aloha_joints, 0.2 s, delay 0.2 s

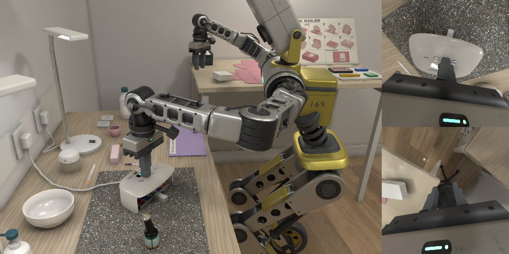R joints 100 72 -73 102 -81 115 -117, 386 -376 918, 0 0 -100, 50 87 0, 35. L joints 108 72 -103 91 96 -95 -5, 433 429 825, -1 0 -100, 40 92 0, 0. Torso joints 223. Base. Camera 199 1172 1314, 13 -90 -42, -99 -15 0
[1.893, 1.261, -1.789, 1.585, 1.671, -1.663, -0.094, 0.00, 1.746, 1.260, -1.272, 1.785, -1.406, 2.008, -2.046, 0.32, 0.223, 0.000, 0.000, 0.000]

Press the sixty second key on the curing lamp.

[1.896, 1.251, -1.782, 1.575, 1.675, -1.673, -0.094, 0.00, 1.745, 1.261, -1.272, 1.785, -1.407, 2.007, -2.047, 0.32, 0.223, 0.000, 0.000, 0.000]
